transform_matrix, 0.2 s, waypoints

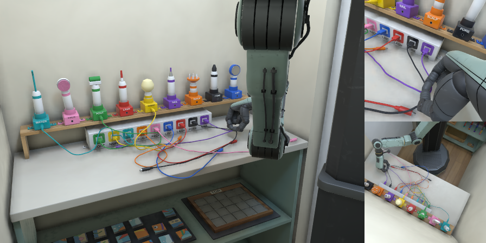R 365 -502 34, 16 31 -94, 88 -47 0, 0, tips 23 47 129, 25 61 131, 8 54 75, -13 52 67. Base. Camera -127 633 533, 51 -79 -35, -84 -54 -2
matrix: 0.446 0.880 0.161 0.365 0.826 -0.475 0.305 -0.502 0.345 -0.003 -0.938 0.034; gripper: 0.000; thumb: 0.023 0.047 0.129; index: 0.025 0.061 0.131; middle: 0.008 0.054 0.075; ring: -0.013 0.052 0.067
base: 0.000 0.000 0.000

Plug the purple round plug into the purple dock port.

matrix: 0.448 0.879 0.161 0.355 0.826 -0.476 0.302 -0.516 0.343 -0.003 -0.939 0.025; thumb: 0.026 0.072 0.112; index: 0.031 0.037 0.111; middle: 0.008 0.055 0.075
